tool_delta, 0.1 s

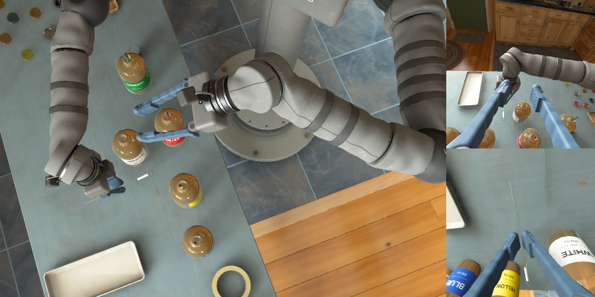R -280 1164 185, 18 98 -7, -35 13 93, 4. L -152 827 253, -86 50 -12, -15 -2 99, 36. Camera 1238, -1 97 24, 100 1 0

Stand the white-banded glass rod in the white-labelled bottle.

R482514461510480509501 L504507508497500502500
